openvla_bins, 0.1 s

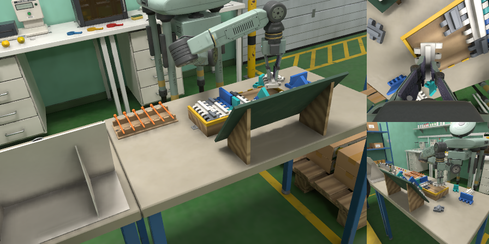R 357 -190 1223, 11 86 50, -99 4 15, 11. Base. Camera 1462, -10 -86 -51

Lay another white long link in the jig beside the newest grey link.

111 132 127 126 108 116 1 128 128 128
